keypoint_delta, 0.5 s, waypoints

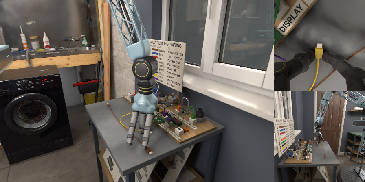R 32 423 627, 0 100 0, -34 1 -94, 12, tips 0 -20 176, 30 120 161, 0 15 178, -30 121 160. Base. Camera 447, -1 36 93, 100 2 0

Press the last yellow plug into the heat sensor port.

R500490500494500487503500510t500504499i500491506m500495498r500486509 B500500501
